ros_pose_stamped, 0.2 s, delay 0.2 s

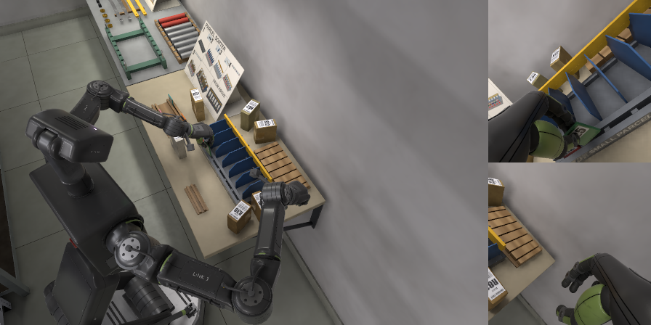R 521 -323 263, 2 1 -100, 100 1 2, 26, tips 15 26 125, 24 67 125, 6 67 125, -10 40 66, -22 39 59. L 544 166 97, 12 5 -99, -97 22 -11, 0, tips 15 -40 125, 23 -55 125, 7 -54 126, -10 -42 56, -22 -42 51. Base. Camera -17 -668 1326, 41 43 -81, 74 -67 1
right_pose: {position: {x: 0.5207, y: -0.3226, z: 0.2626}, orientation: {x: 0.702, y: 0.712, z: 0.009, w: 0.004}}
right_gripper: {position: 0.0258}
right_thumb: {thumb_x: 0.0150, thumb_y: 0.0262, thumb_z: 0.1245}
right_index: {index_x: 0.0240, index_y: 0.0670, index_z: 0.1254}
right_middle: {middle_x: 0.0064, middle_y: 0.0670, middle_z: 0.1249}
right_ring: {ring_x: -0.0097, ring_y: 0.0402, ring_z: 0.0660}
right_little: {little_x: -0.0215, little_y: 0.0391, little_z: 0.0593}
left_pose: {position: {x: 0.5435, y: 0.1659, z: 0.0970}, orientation: {x: -0.625, y: 0.778, z: -0.018, w: 0.065}}
left_gripper: {position: 0.0001}
left_thumb: {thumb_x: 0.0152, thumb_y: -0.0396, thumb_z: 0.1246}
left_index: {index_x: 0.0234, index_y: -0.0551, index_z: 0.1252}
left_middle: {middle_x: 0.0071, middle_y: -0.0544, middle_z: 0.1258}
left_ring: {ring_x: -0.0100, ring_y: -0.0420, ring_z: 0.0560}
left_little: {little_x: -0.0219, little_y: -0.0416, little_z: 0.0508}
base: {forward: 0.0000, left: 0.0000, turn_left: 0.000}

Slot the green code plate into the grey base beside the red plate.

right_pose: {position: {x: 0.5209, y: -0.3227, z: 0.2625}, orientation: {x: 0.702, y: 0.712, z: 0.009, w: 0.004}}
right_gripper: {position: 0.0257}
right_thumb: {thumb_x: 0.0150, thumb_y: 0.0257, thumb_z: 0.1244}
right_index: {index_x: 0.0240, index_y: 0.0678, index_z: 0.1254}
right_middle: {middle_x: 0.0065, middle_y: 0.0670, middle_z: 0.1249}
right_ring: {ring_x: -0.0098, ring_y: 0.0402, ring_z: 0.0656}
right_little: {little_x: -0.0214, little_y: 0.0391, little_z: 0.0594}
left_pose: {position: {x: 0.5498, y: 0.1640, z: 0.0863}, orientation: {x: -0.624, y: 0.779, z: -0.018, w: 0.065}}
left_gripper: {position: 0.0000}
left_thumb: {thumb_x: 0.0161, thumb_y: -0.0534, thumb_z: 0.1198}
left_index: {index_x: 0.0224, index_y: -0.0491, index_z: 0.1232}
left_middle: {middle_x: 0.0061, middle_y: -0.0465, middle_z: 0.1220}
left_ring: {ring_x: -0.0100, ring_y: -0.0430, ring_z: 0.0560}
left_little: {little_x: -0.0215, little_y: -0.0417, little_z: 0.0507}
base: {forward: 0.0002, left: -0.0001, turn_left: 0.000}
